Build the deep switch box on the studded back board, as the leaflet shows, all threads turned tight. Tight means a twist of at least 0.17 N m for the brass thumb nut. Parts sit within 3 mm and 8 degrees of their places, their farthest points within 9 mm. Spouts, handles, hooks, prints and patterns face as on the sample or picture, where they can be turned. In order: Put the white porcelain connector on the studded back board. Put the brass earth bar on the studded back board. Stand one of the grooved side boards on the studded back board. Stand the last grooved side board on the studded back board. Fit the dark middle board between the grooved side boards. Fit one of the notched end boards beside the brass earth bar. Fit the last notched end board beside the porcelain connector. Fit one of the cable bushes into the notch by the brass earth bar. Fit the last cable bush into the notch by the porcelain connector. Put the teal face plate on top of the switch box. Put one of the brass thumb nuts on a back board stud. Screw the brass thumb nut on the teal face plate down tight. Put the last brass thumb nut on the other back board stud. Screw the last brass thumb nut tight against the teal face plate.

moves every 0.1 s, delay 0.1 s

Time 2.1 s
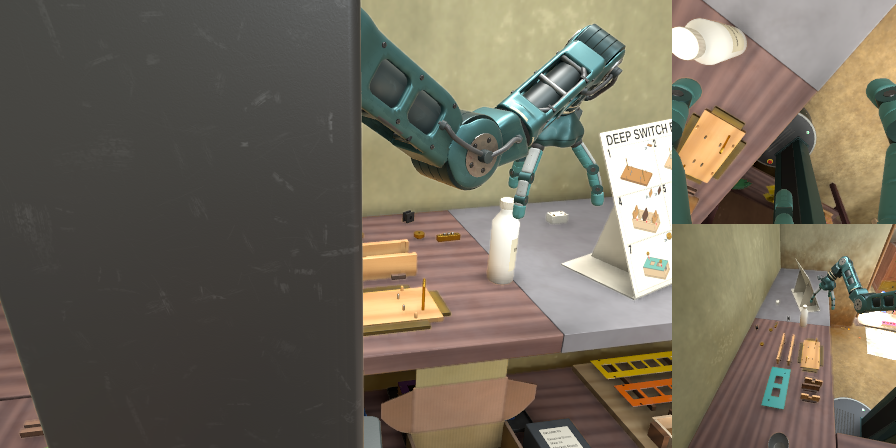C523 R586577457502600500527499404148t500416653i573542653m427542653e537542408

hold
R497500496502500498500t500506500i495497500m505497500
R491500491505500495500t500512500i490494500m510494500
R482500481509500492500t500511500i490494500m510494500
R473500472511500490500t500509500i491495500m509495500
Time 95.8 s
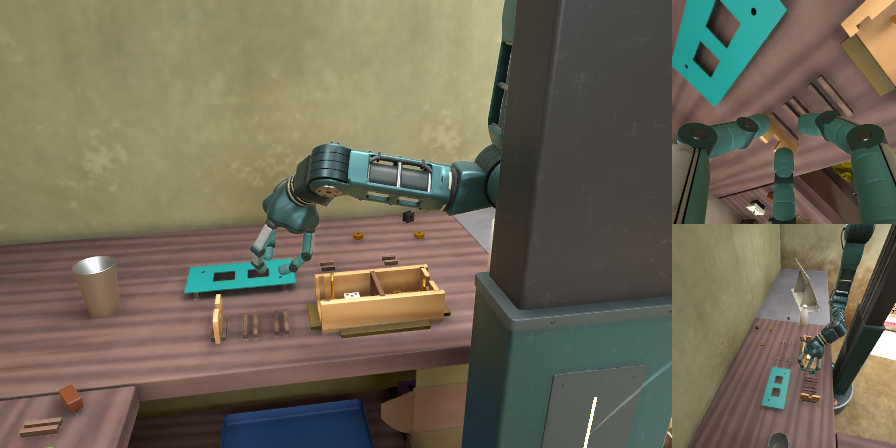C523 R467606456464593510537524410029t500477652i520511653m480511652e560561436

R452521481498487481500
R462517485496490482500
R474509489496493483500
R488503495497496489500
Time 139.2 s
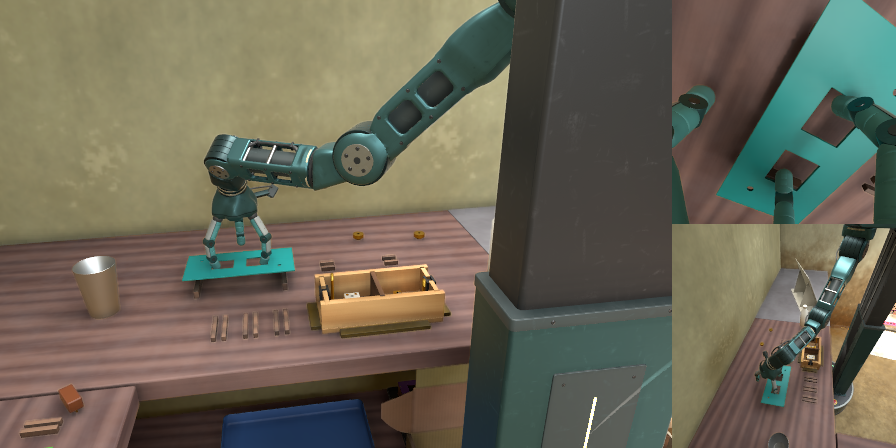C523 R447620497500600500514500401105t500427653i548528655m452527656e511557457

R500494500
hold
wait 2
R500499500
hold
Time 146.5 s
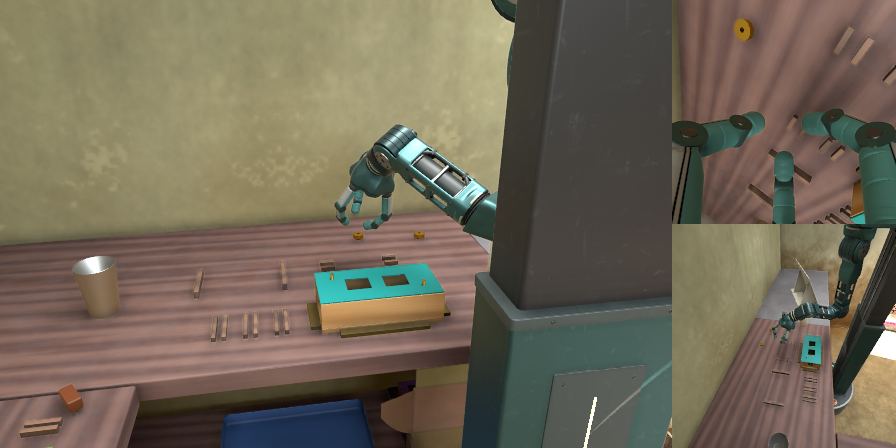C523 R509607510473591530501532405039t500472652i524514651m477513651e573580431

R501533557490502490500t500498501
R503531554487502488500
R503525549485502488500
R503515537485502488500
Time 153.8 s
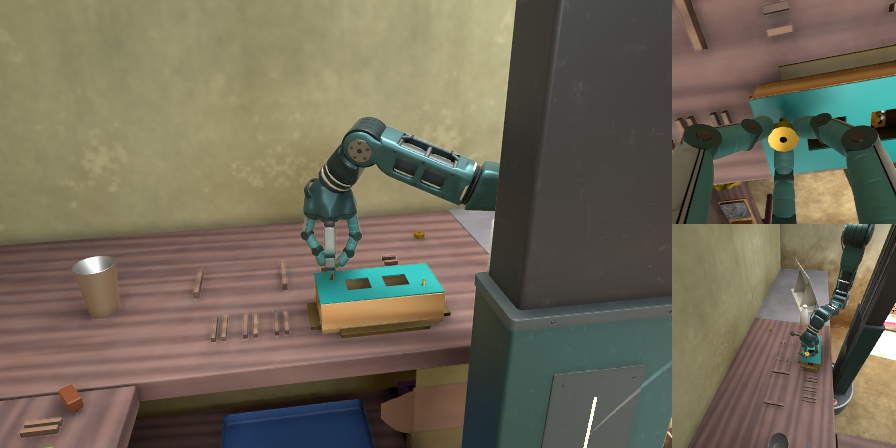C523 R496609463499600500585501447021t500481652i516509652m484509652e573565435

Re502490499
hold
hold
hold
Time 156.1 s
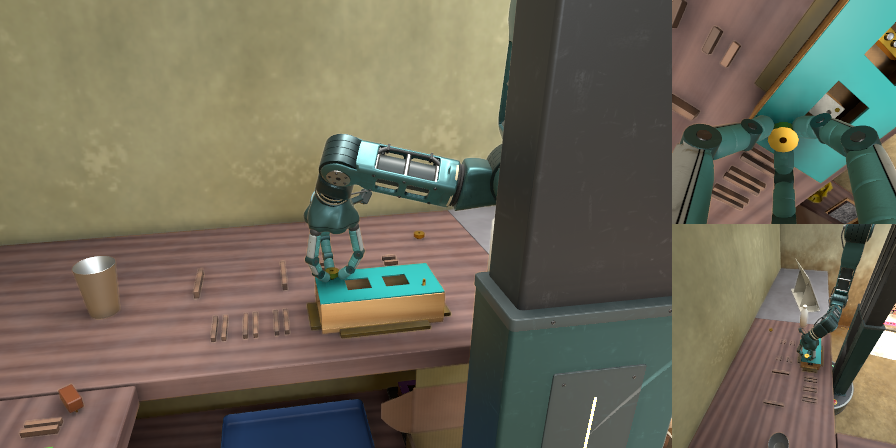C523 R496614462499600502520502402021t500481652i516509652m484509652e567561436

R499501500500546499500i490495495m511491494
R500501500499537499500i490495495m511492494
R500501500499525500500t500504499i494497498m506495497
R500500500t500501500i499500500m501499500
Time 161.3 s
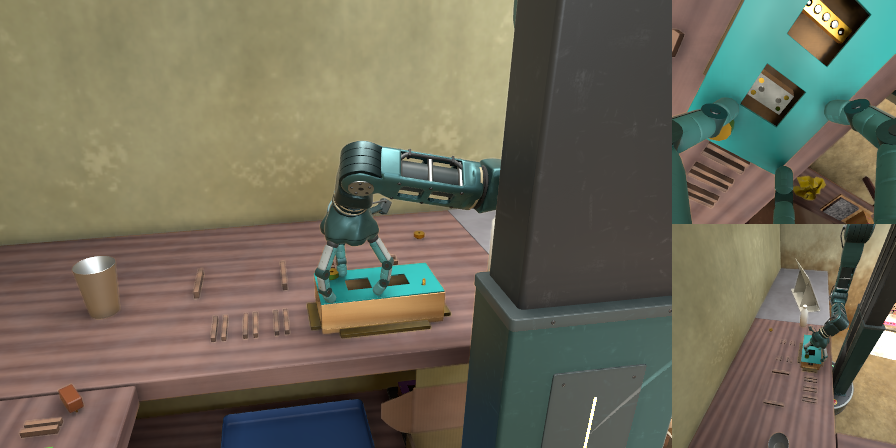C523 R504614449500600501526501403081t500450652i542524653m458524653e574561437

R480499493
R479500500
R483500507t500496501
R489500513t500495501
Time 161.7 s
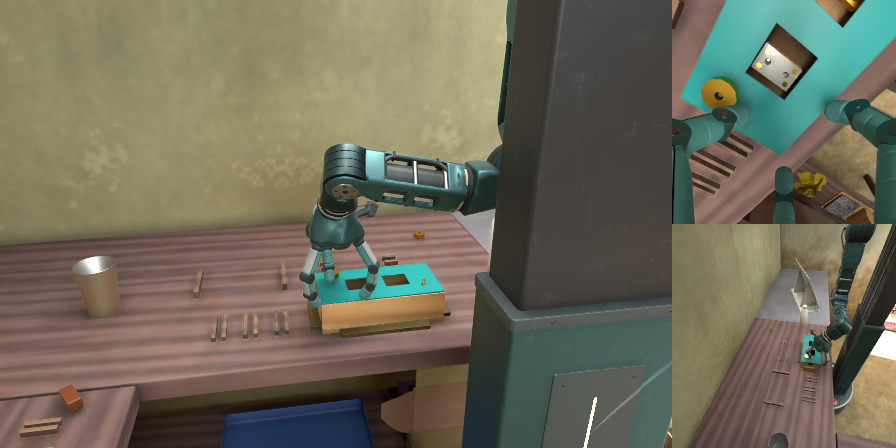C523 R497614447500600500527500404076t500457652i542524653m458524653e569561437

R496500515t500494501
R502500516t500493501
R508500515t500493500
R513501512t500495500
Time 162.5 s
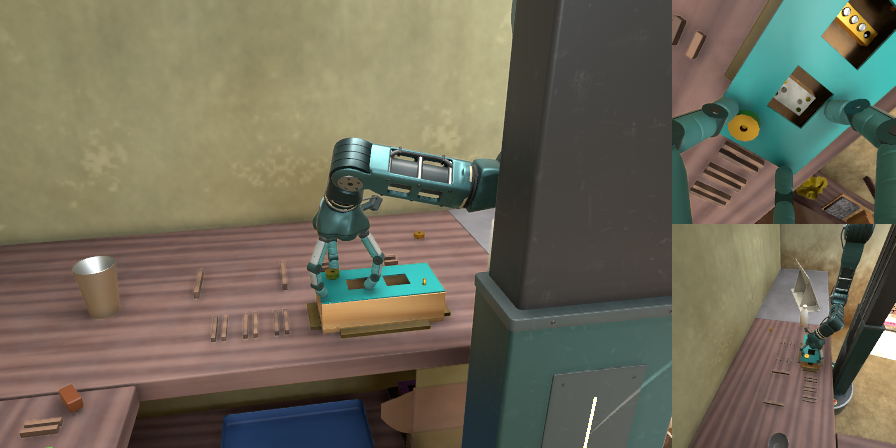C523 R501614455499600500527500404083t500447653i542524653m458524653e572561436

R505500486t500504499
R499500484t500506499
R492500485
R485499487t500507500
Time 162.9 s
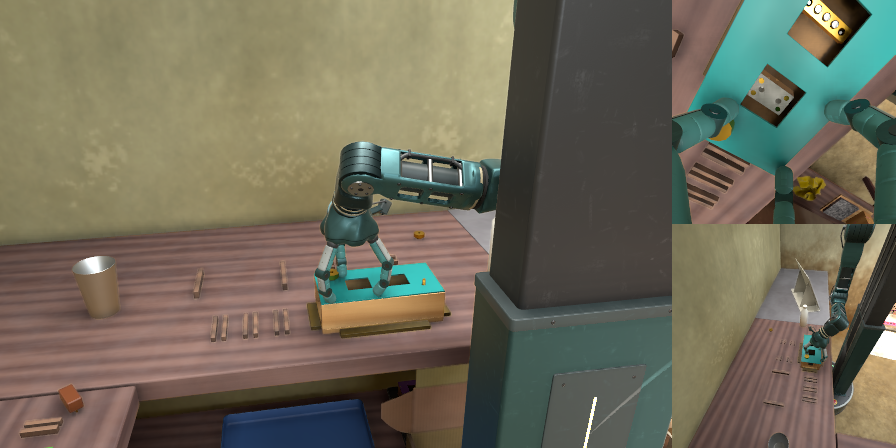C523 R504614449500600500526500403081t500450652i542524653m458524653e574561437

R480499493
R479499500
R483500507t500497501
R489501513t500495501
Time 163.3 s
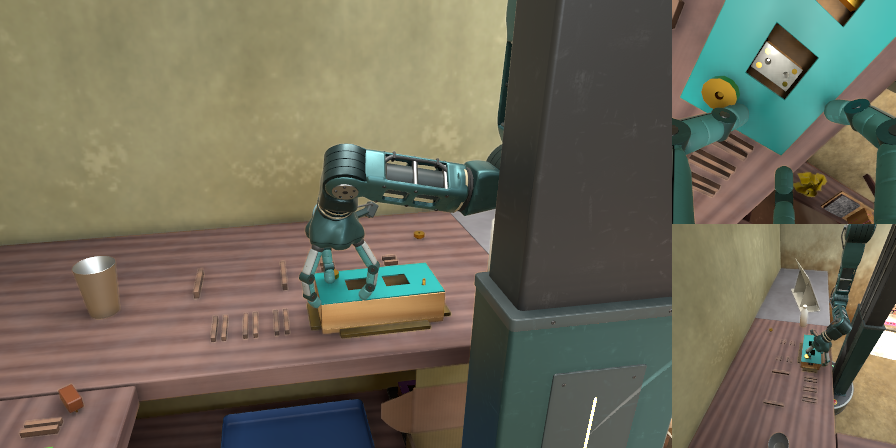C523 R497614447500600500527500404076t500457652i542524653m458524653e569561437

R496500515t500494501
R502500516t500493501
R508500515t500493500
R513501513
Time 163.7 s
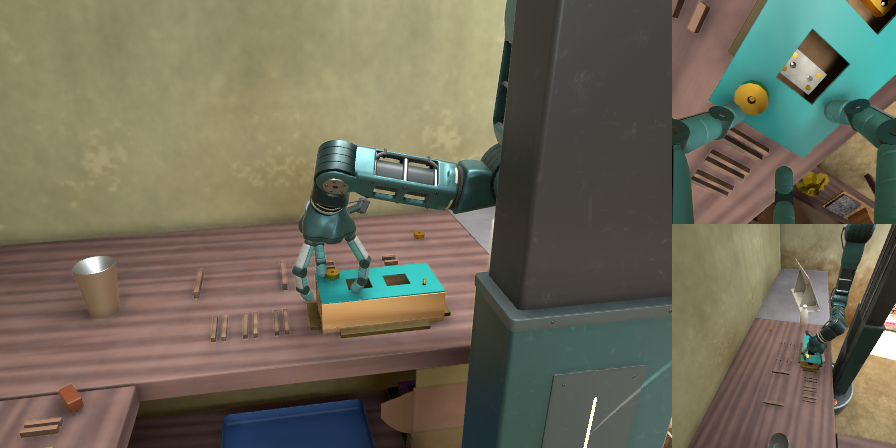C523 R495614453499600500528500404079t500452653i542524653m458524653e566561436

R510500510
R505500509
R501500505t500502500
hold
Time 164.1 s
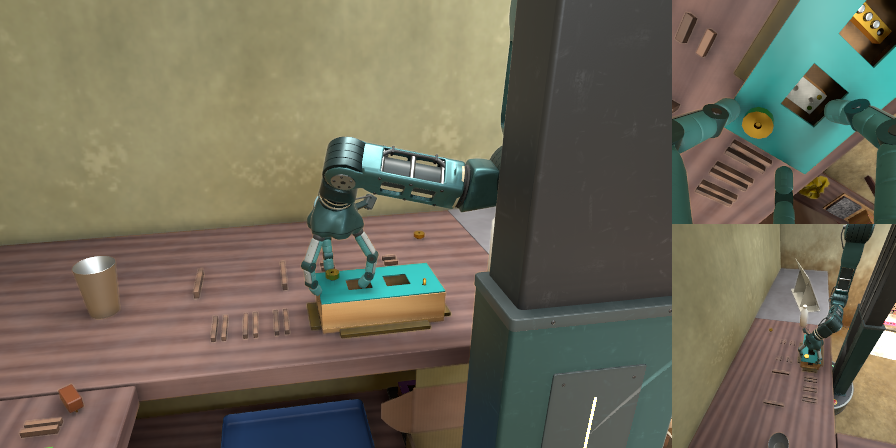C523 R498614457499600500527500404081t500449652i542524653m458524653e569561436

R499500500t500503500
hold
Rt500503500i497499500m503498500
R500499503500498500500t500507500i493496500m507496500
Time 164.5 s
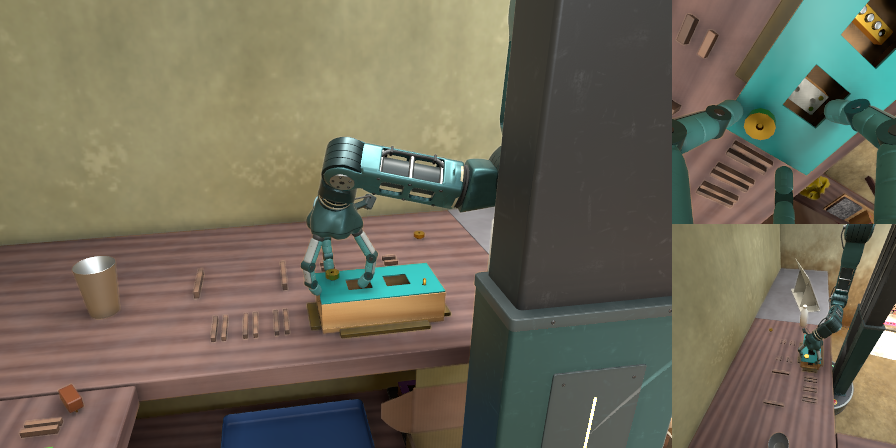C523 R498614457500600500527500404080t500452652i542524653m458524653e569561436

R499499506500494500500t500512500i490494500m511494500
R498499507500489500500t500512500i489494500m511494500
R498500506500485500500t500512500i489494500m511494500
R498501506500482500500t500512500i489494500m510494500
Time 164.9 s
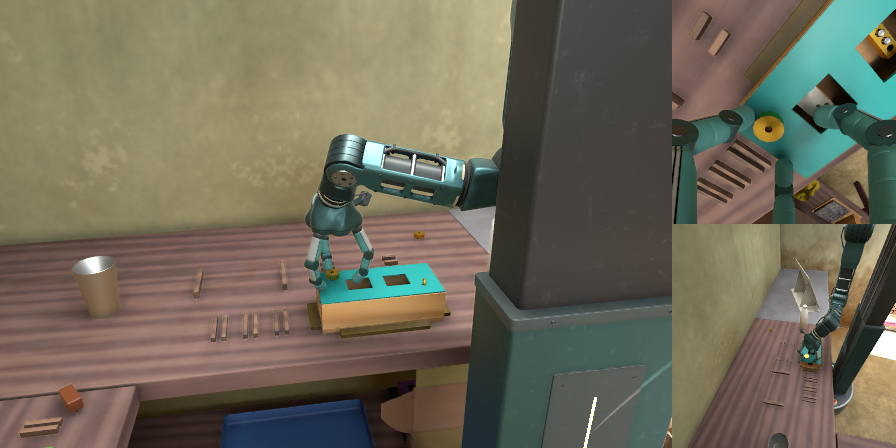C523 R497614459500600500538500407056t500464653i531518653m469518653e569561436

R499500506500481500500t500507498i491495497m510494497
R499499504500481500500t500515494i481489491m519489491
R499499503501481500500t500521489i473485483m527484483
R499500503501481500500t500523490i475486485m525486485
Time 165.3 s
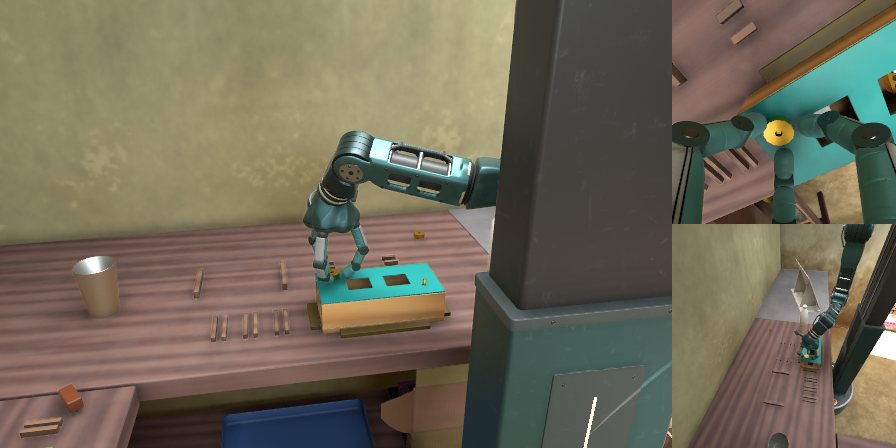C523 R497614461500600500562500421023t500476650i516509648m485509648e572561436

R499499503500482501500t500517494i486492493m516491492
R499499503500482501500t500511496i493496498m508495497
R499500503500483500500t500507498i496498500m504497499
R499501503500487500500t500503499i501501502m500500501
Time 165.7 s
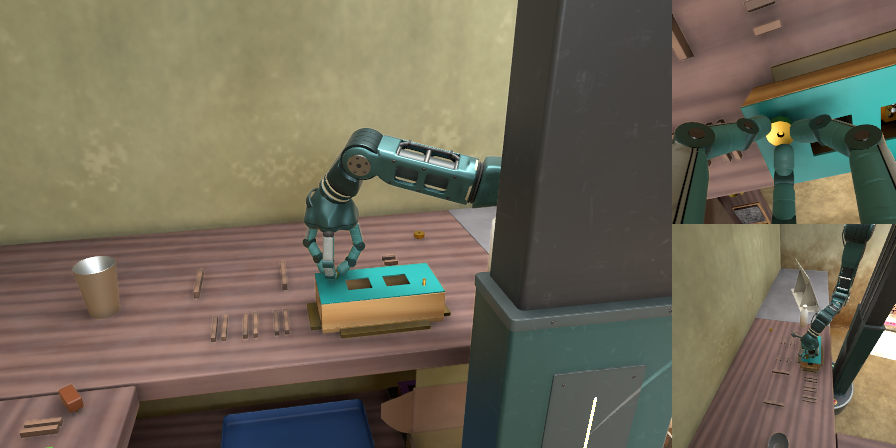C523 R497613462500600500581500441018t500478650i513508647m487508648e574561435

R499501502500492500500t499500500i505503503m497501502
hold
R499502502500499500500
Rt500503500i498499500m501499500
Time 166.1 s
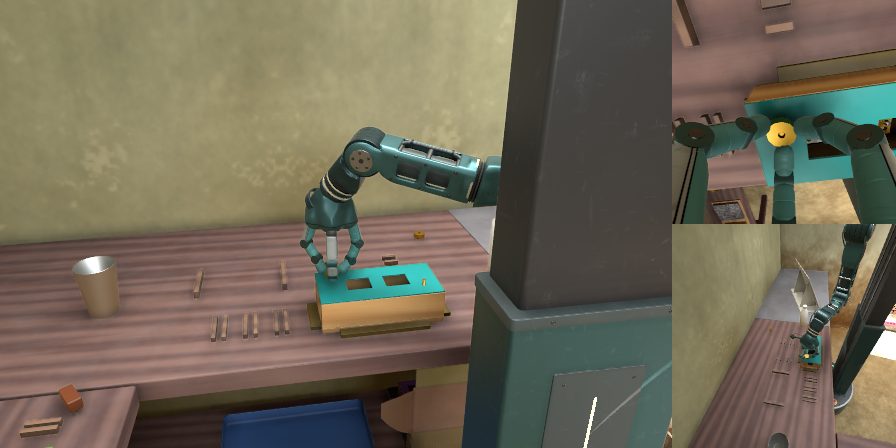C523 R497613463500600500586500449024t500478651i517510650m484509650e575561434

R500502500t500503500m503499500
Rt500503499i496498498m504498499
R500502500500502500500t500504499i495497498m506497499
R500502501500510500500t500505498i494496497m506496498
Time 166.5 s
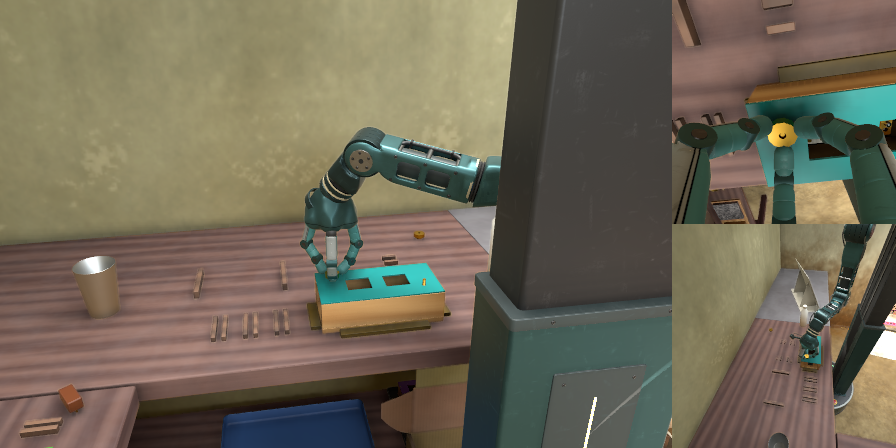C523 R496613463499600500586500450022t500479651i516509650m484509650e575561434

R500502501500519500500t500506498i493496497m507496497
R500502500500530499500t500506497i492496496m509495496
R500502500500538499500t500507497i492495496m510494496
R500502501500542500500t500508497i491495496m510494496
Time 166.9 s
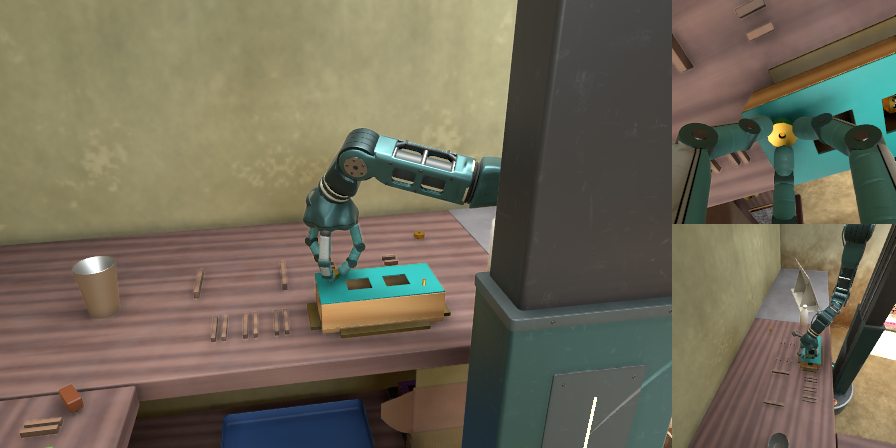C523 R496613462500600500566500425020t500480651i515509650m485509650e573561435

R501502501500542500500t500509496i490494495m511494495
R501502501500542499500t500510496i489494494m512493494
R501503501500543499500i488493494m513492493
R501503501500543499500
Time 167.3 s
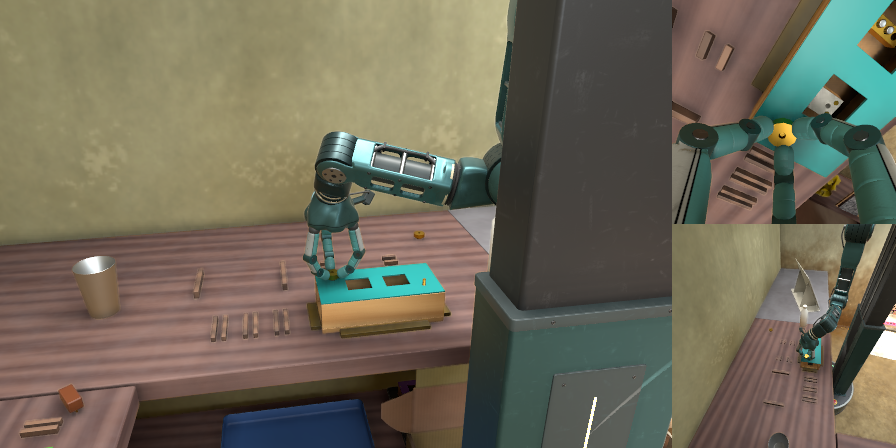C523 R496613462499600499513500401019t500480651i515509650m485509650e566561437

R501502501500541499500
R501502502500535499500
R502502502501527498500
R502502501501516498500
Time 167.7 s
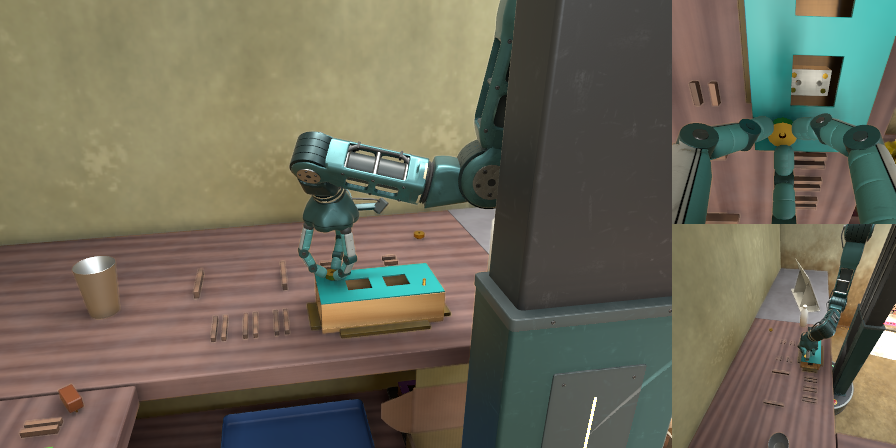C523 R496613462498600499461499408019t500481651i515509650m485508649e556561438

Rt500507497i493496496m508495496
Rt500502499i499499499m502498499
Rt500501499i500499500m501499500
Rt500501500
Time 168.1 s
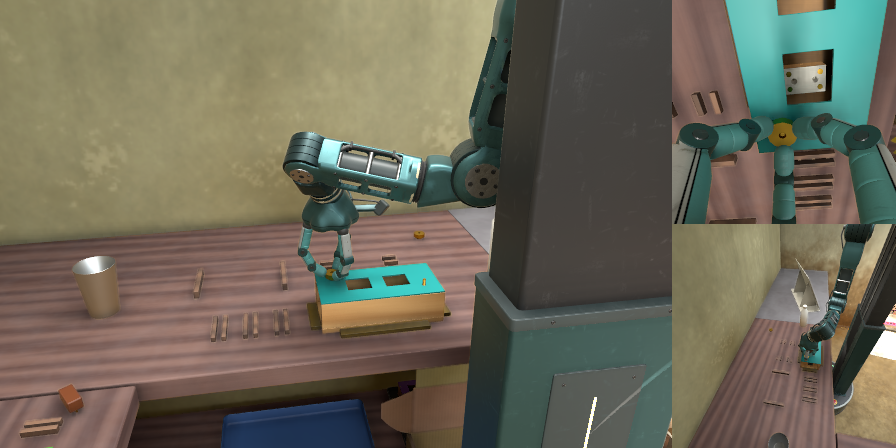C523 R496613462499600500454500411021t500480651i516509650m484509650e554560438

R502499501t500501500m501499500
R502495501t500501500i499500500
R502493501t500499500i501500500m500500499
R501492501500501500500t500498500i502501500m499500499
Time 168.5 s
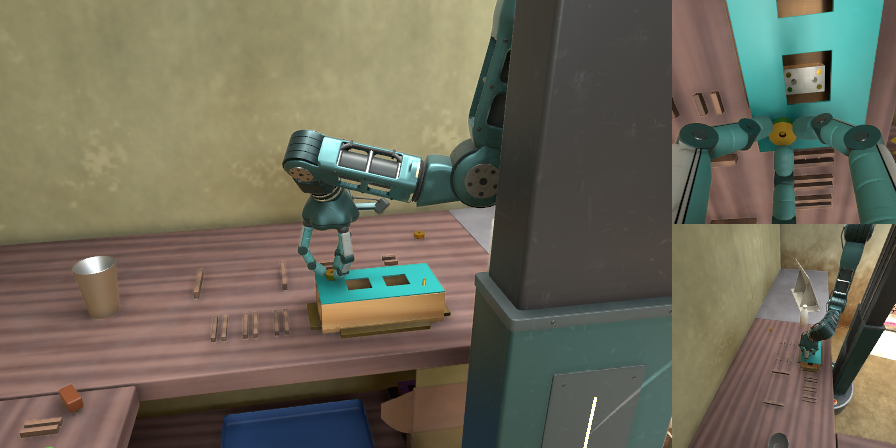C523 R496612463500600500453500411021t500480651i515509650m484509650e553560438

R500494501t500494500i506504500m495503500
Rt500488501i512507501m488507502
Rm489507502
Rt500492501i509505502m491505502
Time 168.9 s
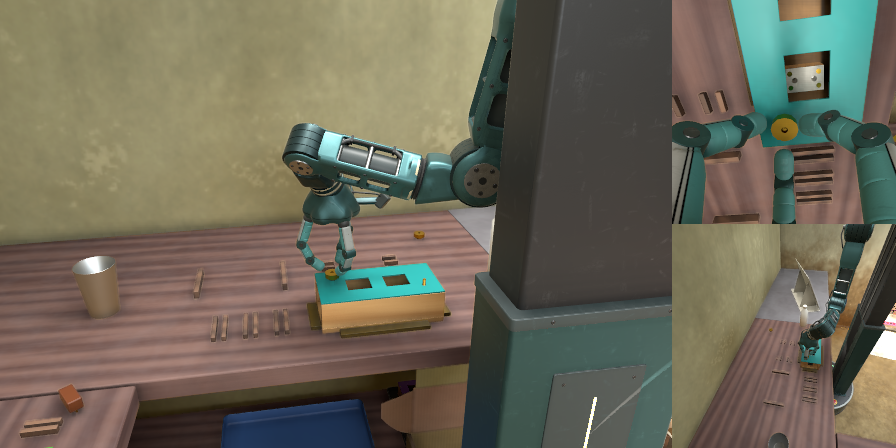C523 R497610463500600500453500412038t500471652i523513651m477513651e553560438

hold
hold
R500499500t500503500i498499500m502499500
R500498499500499500500t500505500i496497500m504498500
R500499499500490500500
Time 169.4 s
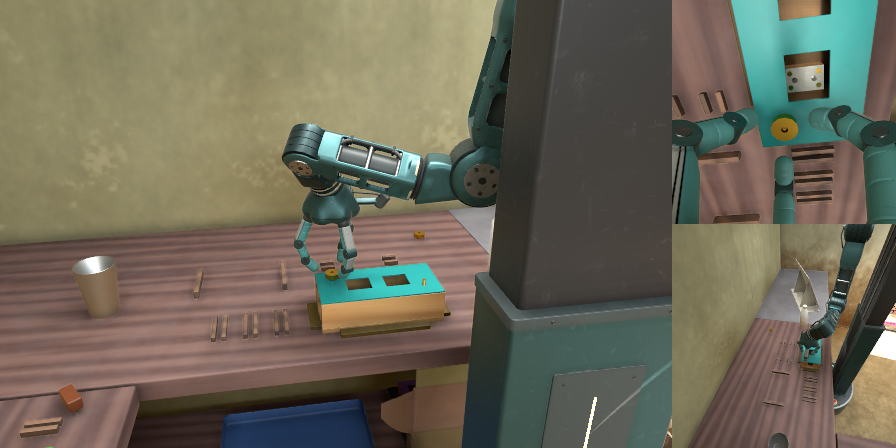C523 R497610463500600500453500412050t500467652i529517653m471516652e553560438

R500501500500479500500t500501500i499499500m501500500
R501501500500469500500t500507498i491495497m508495497
R500500500500463500500t500501500i499499500m501499500
R501500500500461500500t500504499i494497498m505497499
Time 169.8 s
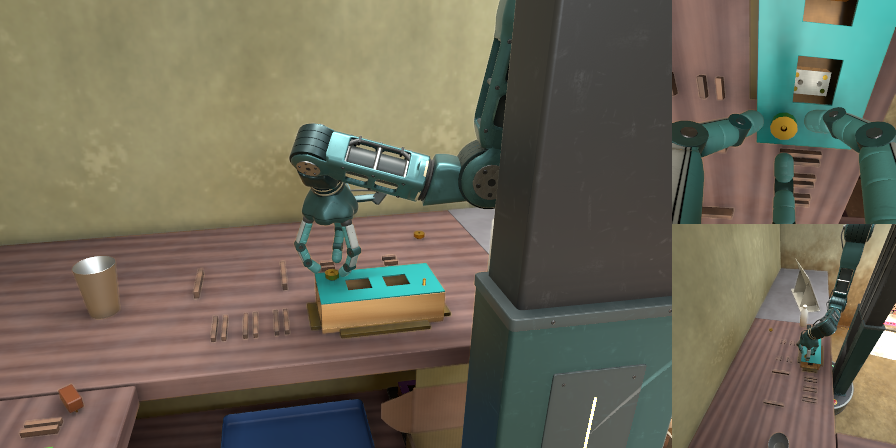C523 R496610463500600500478500402040t500471652i524514652m475514652e558561438

R500500500500461501500t500498501i503502501m498501502
R500500500500461501500m498501501
R500500500501461501500
R501500500501460500500
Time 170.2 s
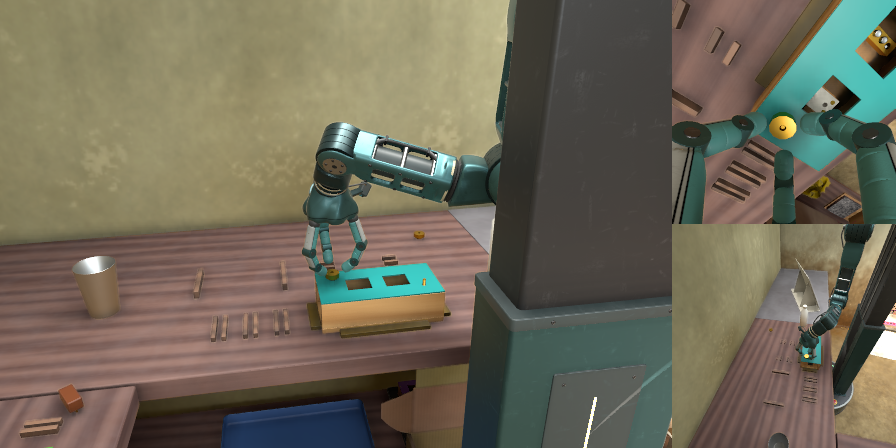C523 R496610463500600500535500406036t500473652i523513652m477513652e567561436

R500500500500461500500
R500500500500466501500
R500501501500473501500
R500504501500485500500
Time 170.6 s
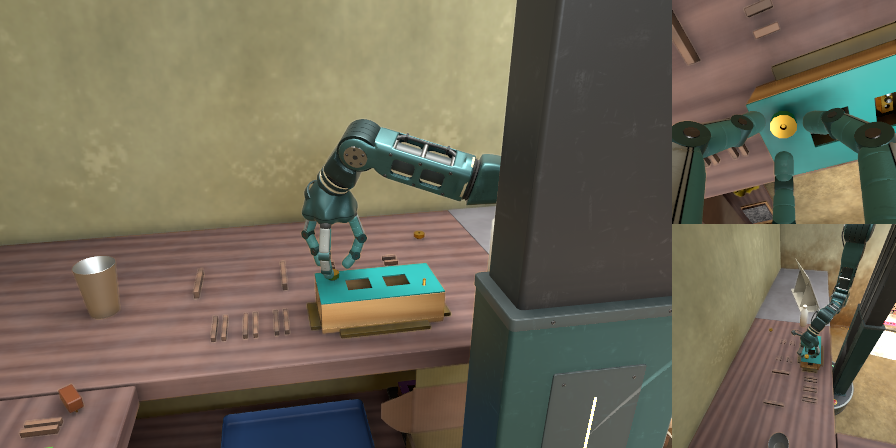C523 R496610462500600500579500438039t500472652i524514652m476514652e574561435

R500509500
R501511500
R501509500500500500500
R501505500
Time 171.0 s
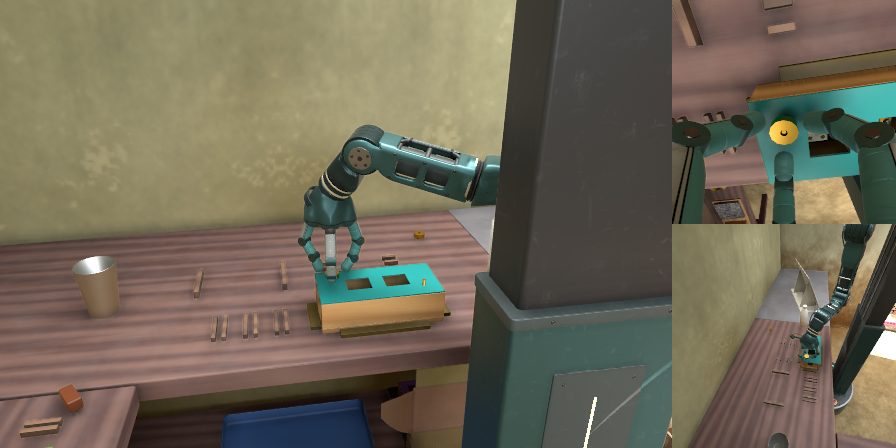C523 R496613463500600500586500449039t500472652i524514652m476514652e574561434

R500503500t500502500i498499500m502499500
Rt500504500i497498500m504498500
Rt500504500
Rt500504500i496498500m504498500
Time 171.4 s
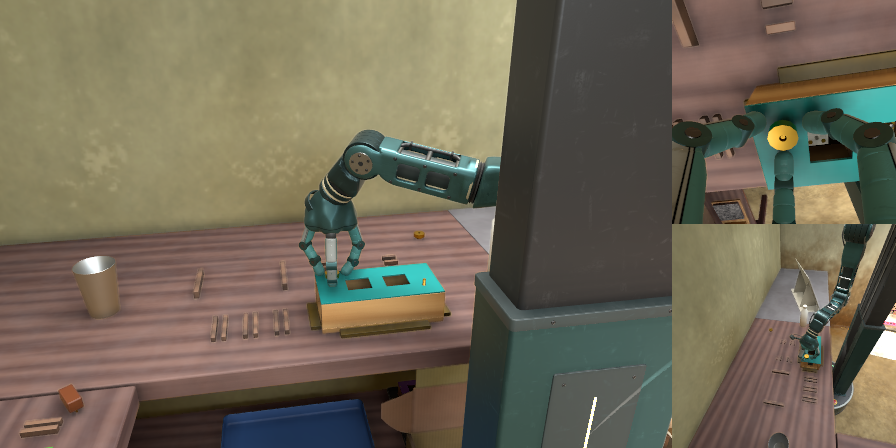C523 R496614463500600500586500450036t500474652i523513652m477513652e575561434

Rt500504500i497498500m504498500
Rt500504500i497498500m504498500
Rt500504500i496498500m504498500
Rt500499500m504498500
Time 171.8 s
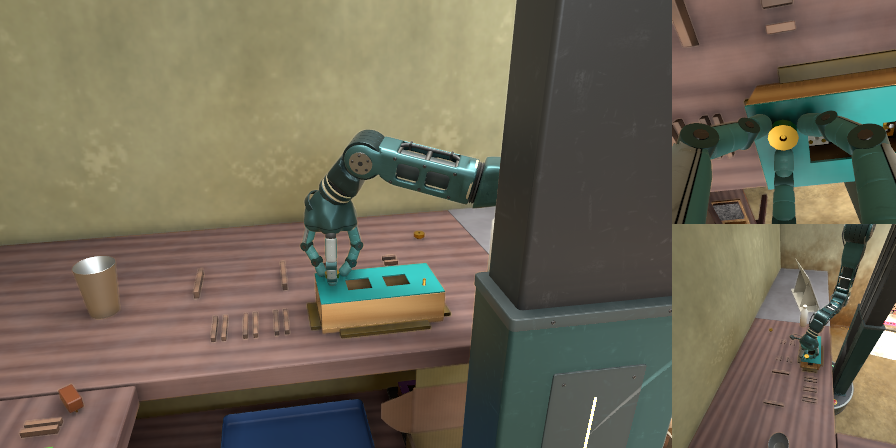C523 R496614463500600500586500450027t500479652i519511652m481511652e575561434

Rt500499500i496498500m504498500
Rt500501500i501500500m501500500
Rt500512495i488493493m513493493
Rt500522489i476486484m524486484
Rt500527484i468482476m532481475
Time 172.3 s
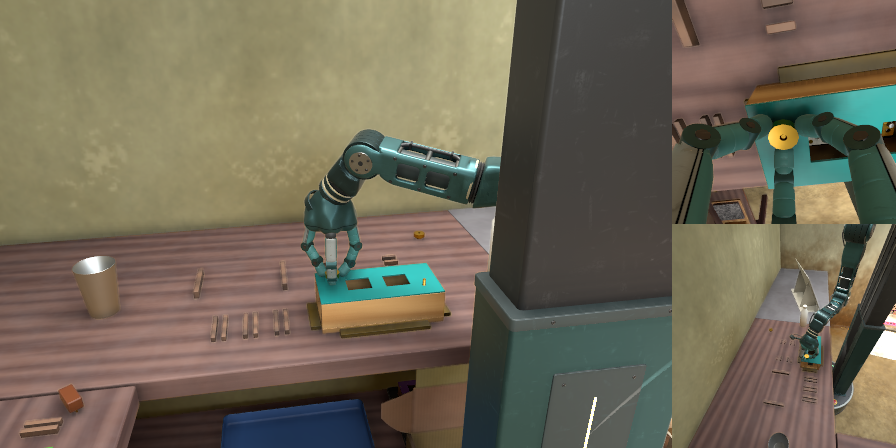C523 R496614462500600500586500449022t500480652i517510652m484509652e575561434

Ri469482477
Rm531482477
Rt500525486
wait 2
R501499500500501500500
R501499501500509500500
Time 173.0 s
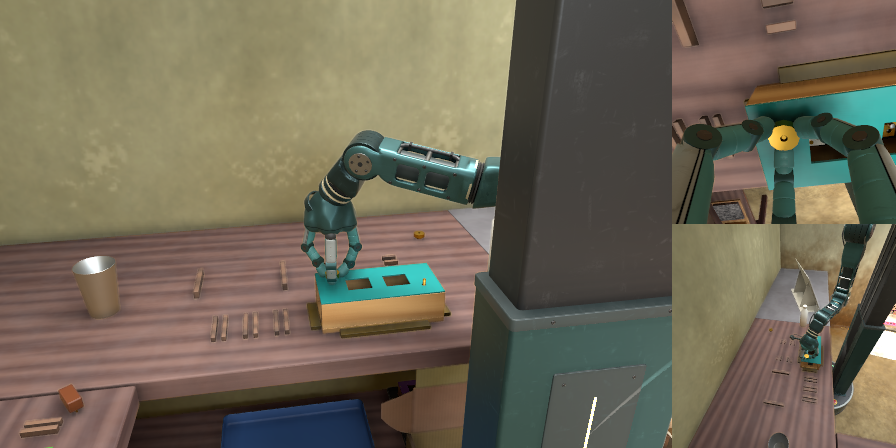C523 R496615462500600500586500449019t500482651i516509651m485509651e575561434

R500499501500519500500
R501499500500530500500
R501499500500537500500
R501500500500541500500
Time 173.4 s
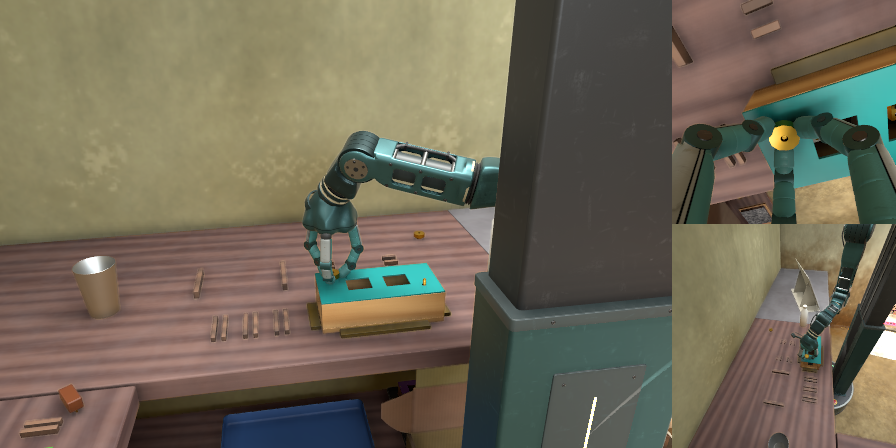C523 R496615462500600500571500430019t500482651i516509651m485508651e573561435

R501500500500542500500
R501499500500543500500
R501499500500543500500
R501499499500543500500
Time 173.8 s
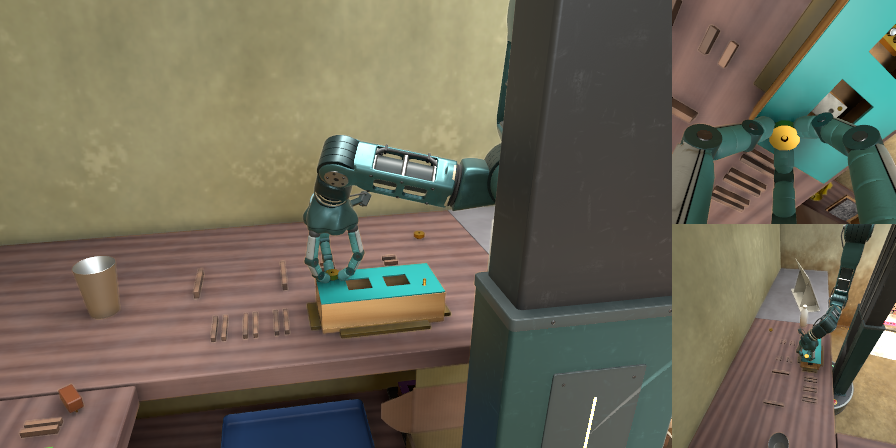C523 R496615463499600500520500402019t500482651i516509651m485508651e566561437

R499499499500541500500i471484479m532483477
R499500500499535499500
R498499500499528500500
R498499501500517500500i472485479m533482476
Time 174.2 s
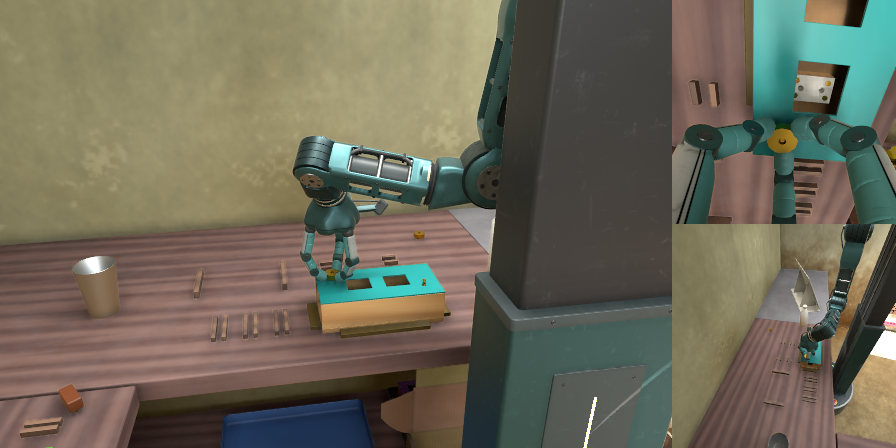C523 R497615462500600500466500406019t500482651i514508651m483510652e556561438

Ri472485480m533482476
Rt500525485i472485480m532482476
Ri472485480m532482476
Rt500520490i478489486m526486484
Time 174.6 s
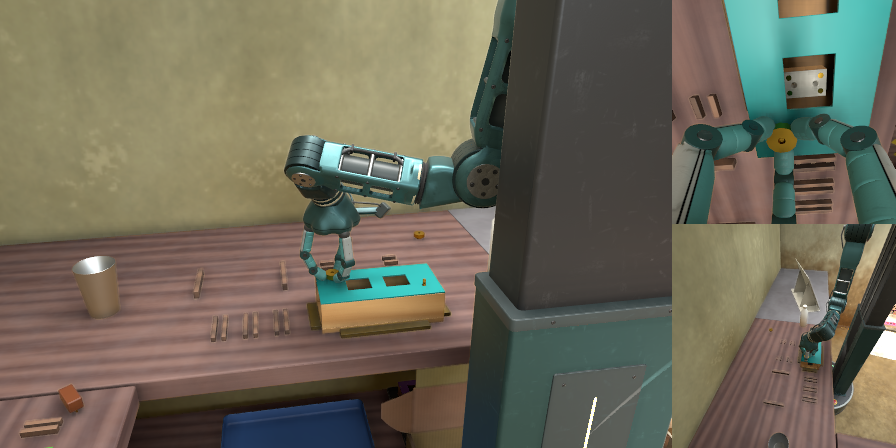C523 R497615462500600500454500411019t500482651i514508651m484509652e554560438

Rt500507497i492496496m509495496
R499499501t500499500i501500500m499500500
R499499501t500499500
Rt500499500i501501500m498501500
Rt500498499i501501499
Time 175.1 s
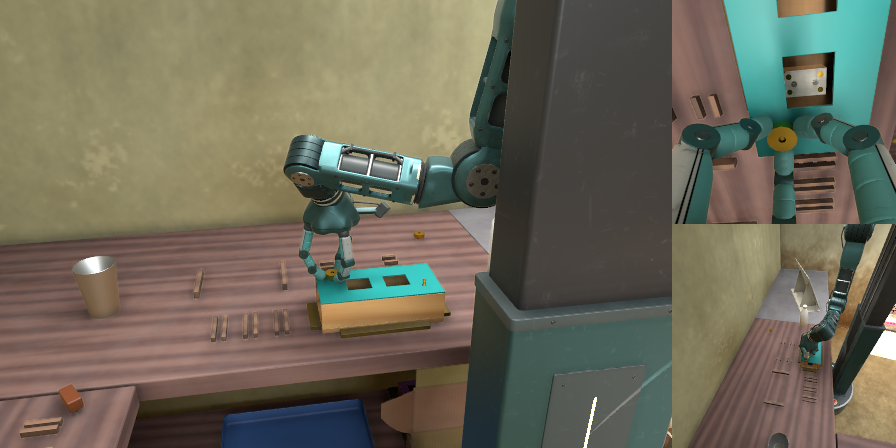C523 R497614462500600500453500412023t500480652i516509652m482510652e554560438

Rt500496499i502501499m497502499
Rt500497499i502501499
Rm498501500
R500499500t500500501i502501500
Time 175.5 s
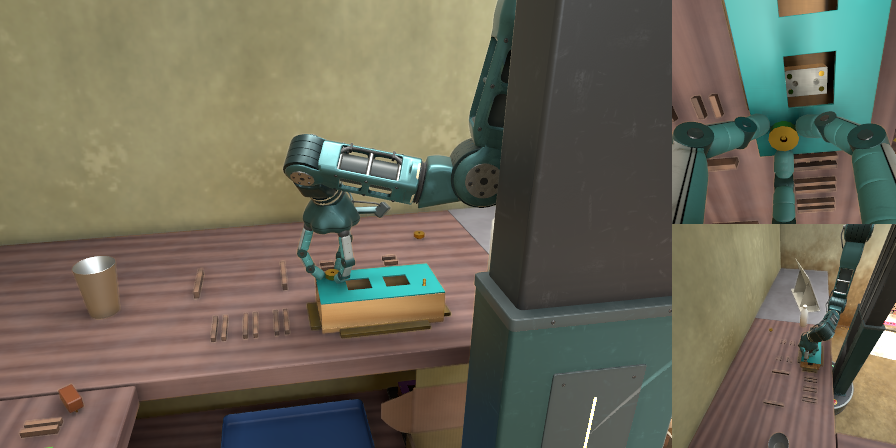C523 R496614463500600500453500412029t500476651i518511651m479512652e554560438

R500497500500498500500t500499501i502501501m499501501
R500494500500496500500i503501501
R500490500500493500500t500498500i502501501
R500487500500490500500t500496500i504502501m497502500
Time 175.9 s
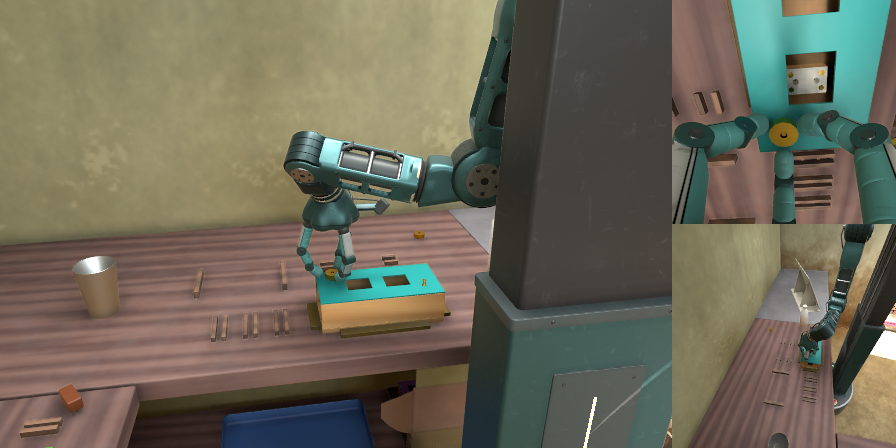C523 R496612463500600500456500410032t500476652i521512651m478513652e554560438

R500489500500491500500t500495501i505503501m496503500
R501493501501494501500
R503496506505497505500
R506499514509498510500t500499500
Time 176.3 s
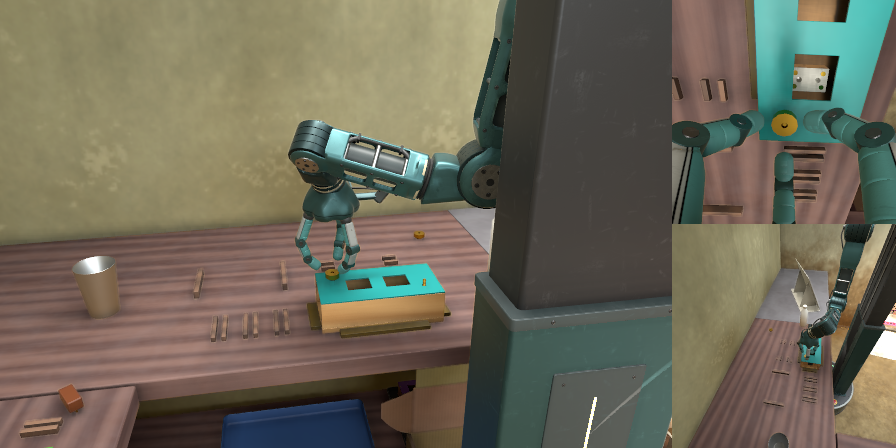C523 R496608463498600501466501406042t500471653i525514652m475515653e556561438

R512500527512497513500
R518500539514496513500
R523500546515496511500
R525500549515496509500
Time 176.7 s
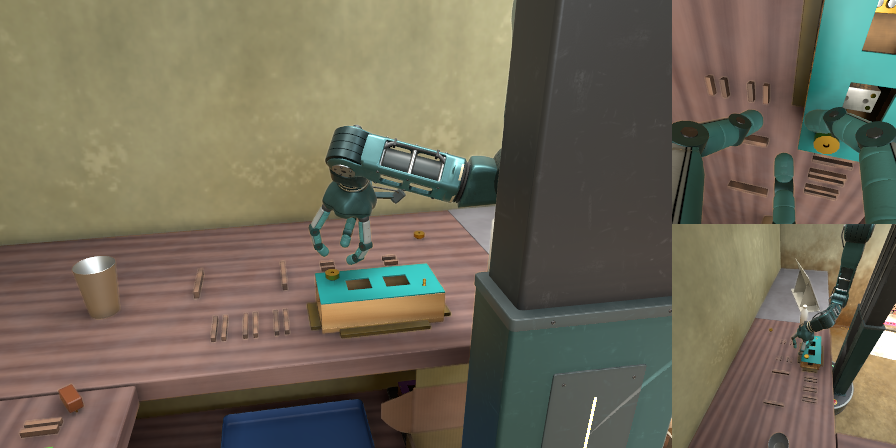C523 R502608476481596518470512405043t500470653i526515652m474515653e569561436

R526501550513496506500
R528501551511496503500
R531500551508496500500
R533500550506497497500
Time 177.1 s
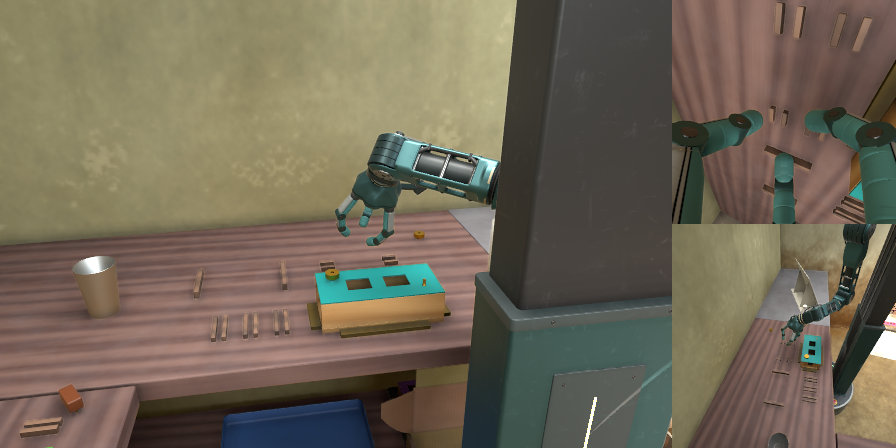C523 R512608498472590532475525407043t500470653i526515652m474515653e580560429

R535502551502497494500
R536505550498496491500
R539513550494496489500
R541522548491496488500
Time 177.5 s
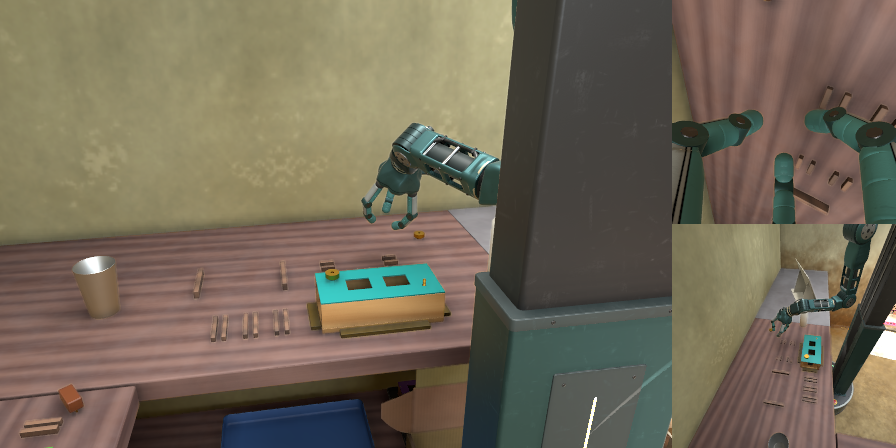C523 R527610519479593531483527405043t500470653i526515652m474515653e574561428

R542527546487496488500
R540527541485496488500
R530519530485497490500
R520509519486498491500
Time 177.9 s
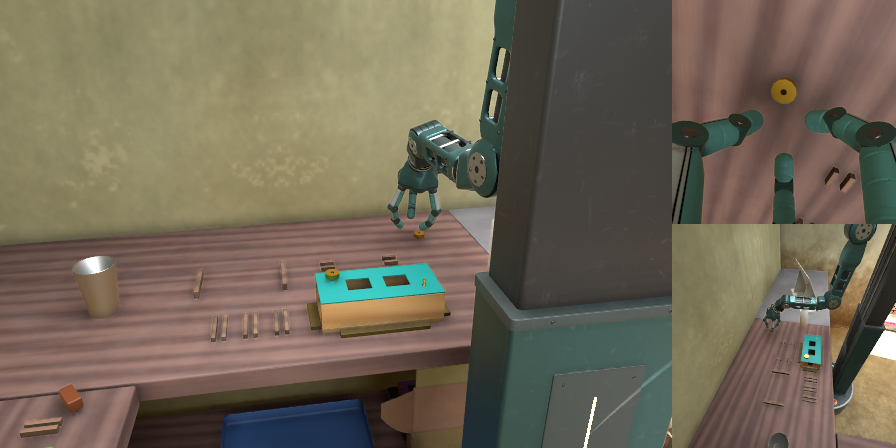C523 R544621536494599511492510401043t500470653i526515652m474515653e564561446

R509502508491499495500
R503500502497500498500
hold
hold
